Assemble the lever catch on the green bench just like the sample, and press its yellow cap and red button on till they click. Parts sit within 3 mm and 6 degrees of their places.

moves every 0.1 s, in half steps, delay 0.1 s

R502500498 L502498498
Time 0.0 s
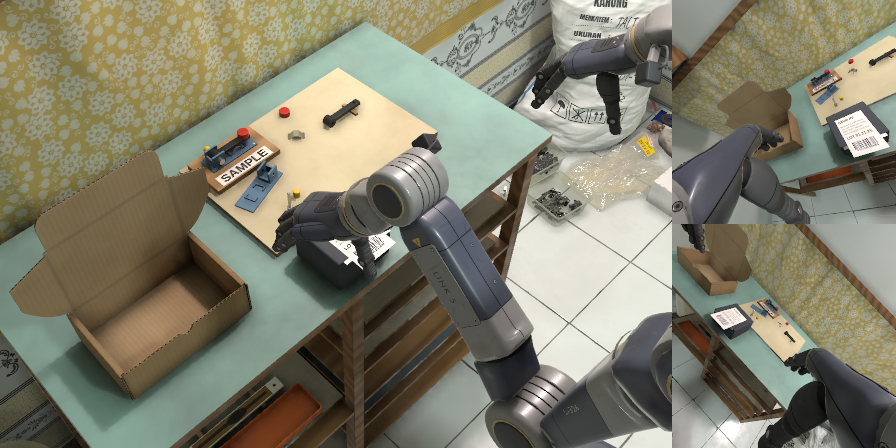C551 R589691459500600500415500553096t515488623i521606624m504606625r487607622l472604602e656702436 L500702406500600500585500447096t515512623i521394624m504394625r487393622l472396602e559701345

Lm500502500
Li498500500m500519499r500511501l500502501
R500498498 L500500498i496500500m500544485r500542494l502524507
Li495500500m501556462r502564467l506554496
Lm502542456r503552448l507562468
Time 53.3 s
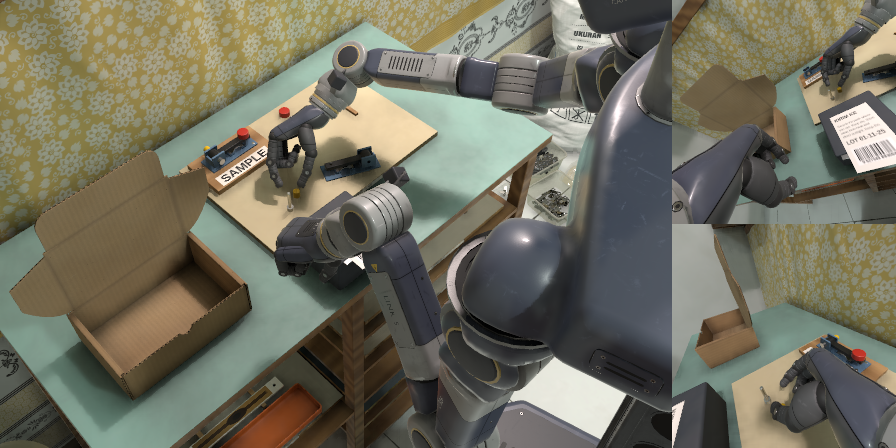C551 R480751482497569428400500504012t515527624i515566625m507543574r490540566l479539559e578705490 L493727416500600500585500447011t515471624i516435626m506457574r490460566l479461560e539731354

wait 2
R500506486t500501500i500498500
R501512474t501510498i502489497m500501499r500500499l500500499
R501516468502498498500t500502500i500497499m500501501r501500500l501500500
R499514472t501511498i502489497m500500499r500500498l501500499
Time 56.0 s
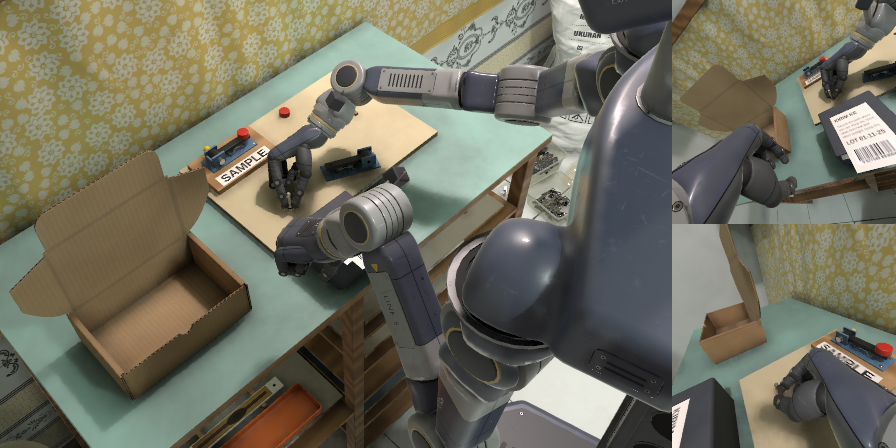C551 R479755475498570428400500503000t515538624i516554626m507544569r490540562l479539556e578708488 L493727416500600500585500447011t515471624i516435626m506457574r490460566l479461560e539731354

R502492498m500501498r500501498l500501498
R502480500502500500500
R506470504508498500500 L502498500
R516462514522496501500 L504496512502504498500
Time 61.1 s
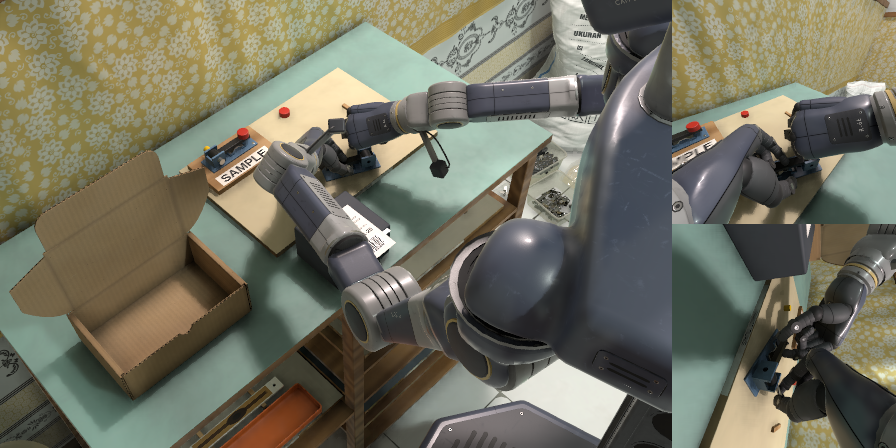C551 R510754511477572566405500467000t515538625i516554626m507545567r490541559l479541554e622708489 L503752494558578522533502405009t515471624i516438624m506456575r490460566l479461560e518713390

R498508496
R500502496
R502498496 Li496491502
R502498496 Li496490502
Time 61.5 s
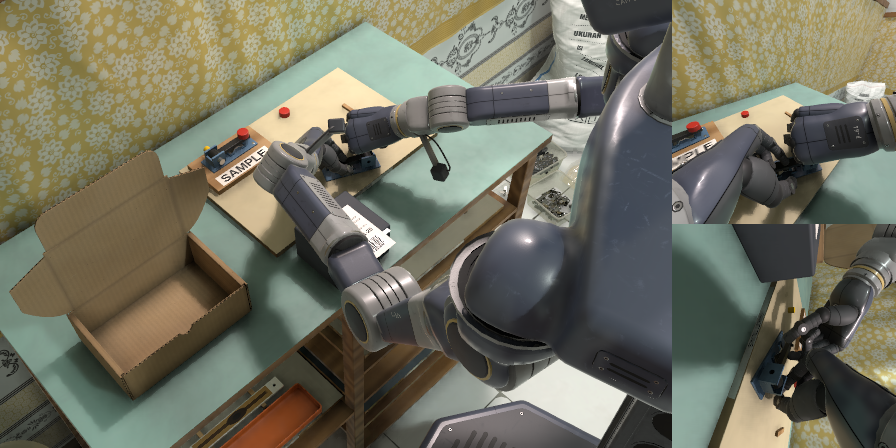C551 R510755511476572566406500466000t515538625i516554626m507545567r490541559l479541554e622708488 L503752494558578522533502405009t515471624i516438625m506457574r490460566l479461560e518713390

R502498496
R502498496 Li496489502
R502498496
R502500494
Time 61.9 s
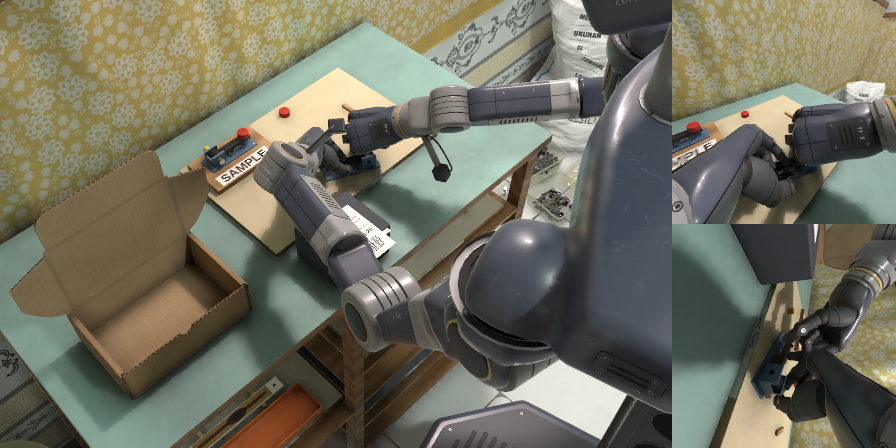C551 R510755510477572566406500466000t515538625i516554626m507545567r490541559l479541554e623708488 L503752494558578522532502405010t515471624i515437625m506457574r490460566l479461560e518713390

R502500494498500500500 Li496488501
R500498496486500496500
R500498496476500491500
R500498496482500493500 Li496488501
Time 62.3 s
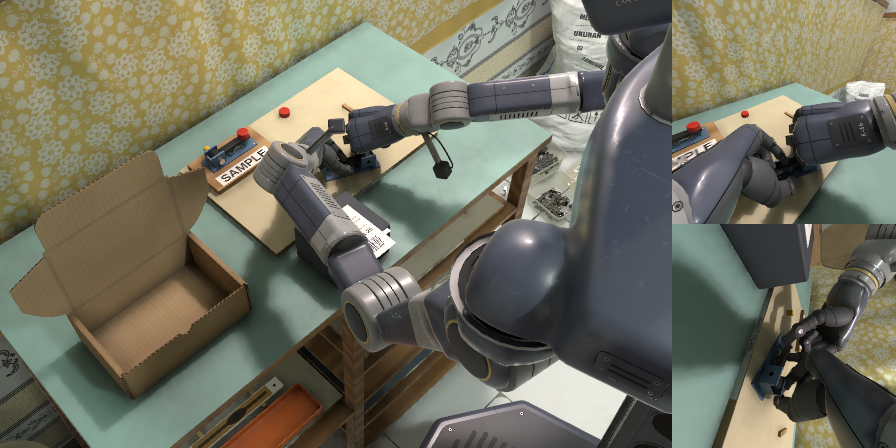C551 R511755509478576561406500466000t515538625i516554626m507545567r490541559l479541554e623706490 L503752494558578522532502405010t515471624i515437625m506456575r490460566l479461560e518713390

R500498498 Li496487502
hold
Li496486502
hold
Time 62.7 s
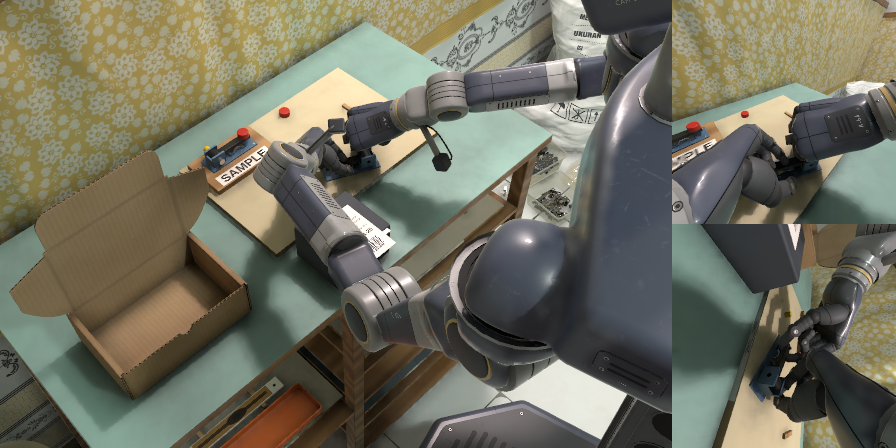C551 R511755509480580556406500467000t515538625i516554626m507545567r490541559l479541554e622702494 L503752494558578522532502405010t515471624i515437625m506456575r490460566l479461560e518713390

hold
R498500500 Li496486501
R498502500
Li496485502
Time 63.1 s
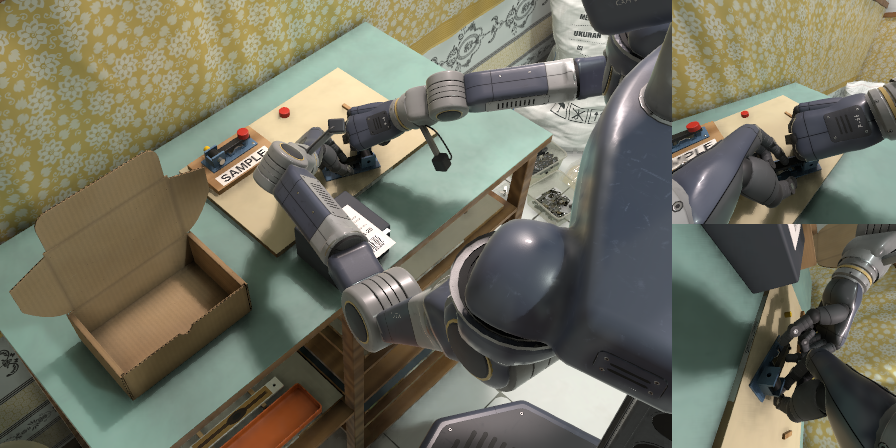C551 R511755509480580556406500466000t515538625i516554626m507545567r490541559l479541554e621702494 L503752494558578521532502405010t515471624i515436625m506456575r490460566l479461560e518713390

hold
hold
R500500500490500496500
R500498502478500491500
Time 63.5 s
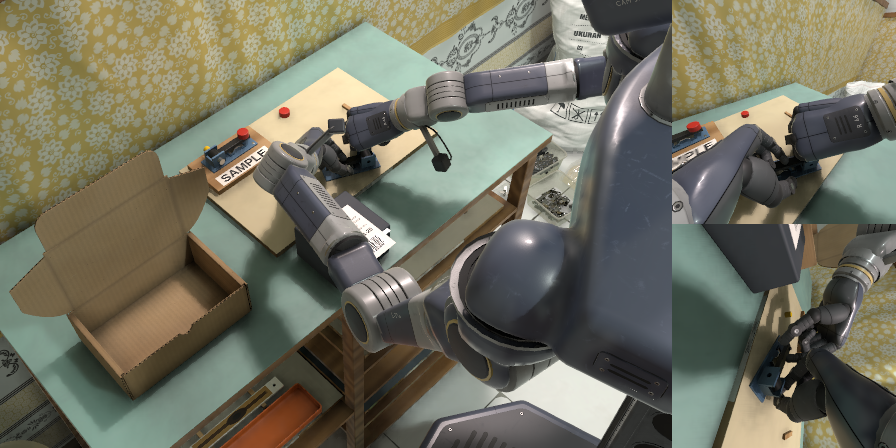C551 R511755509480581556406500467000t515538625i516554626m507545567r490541559l479541554e621702494 L503751494558578522532502405011t515471624i515435626m506456575r490460566l479461560e518713390

R498498502474500491500
R498498500474500491500t502507498i501491497r500501500e477438541 Li496487501
R500496500474498491500
R500496500474498491500
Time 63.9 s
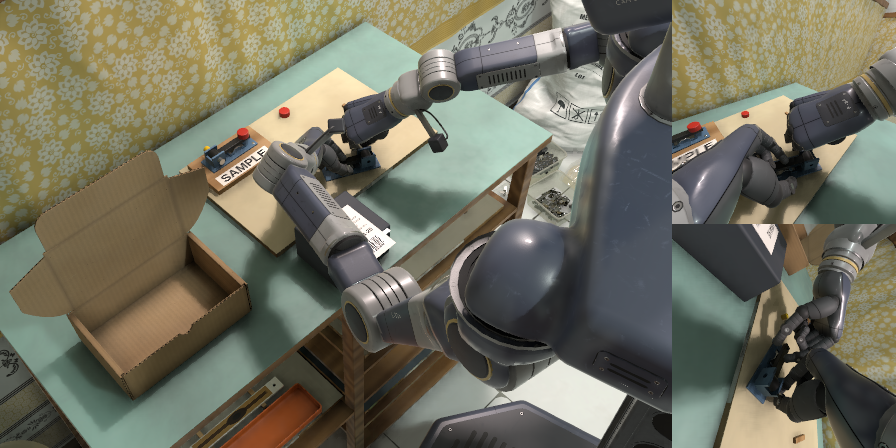C551 R511756509486591539406500466000t515538625i516554626m507545567r490541559l479541554e617690503 L503751494558578522532502405011t515471624i515435626m506456575r490460566l479461560e518713390

R498498500474500491500
R498498500474502491500
R500498498476500491500
R500498496476500491500
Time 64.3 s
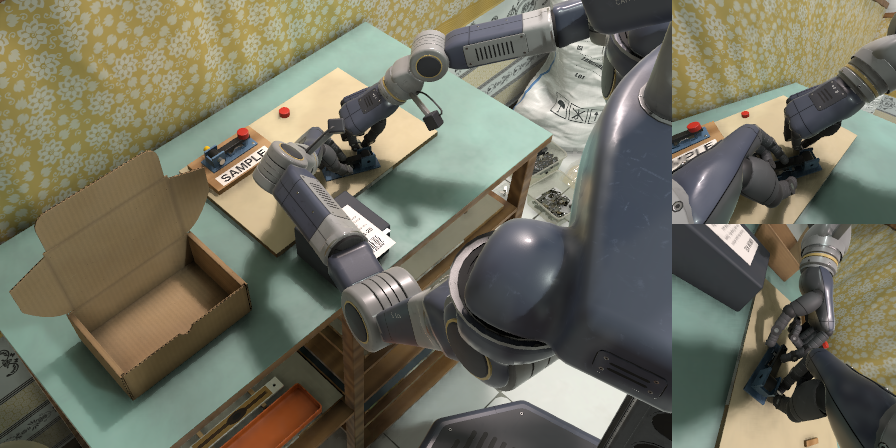C551 R511755509493597521406500466000t515538625i516554626m507545567r490542559l479541554e613682507 L503751494558578522532502405011t515471624i515435625m506456575r490460566l479461560e518713390

R500498496476500491500
R500498498478500493500
R498500496480500493500
R498500496480500493500
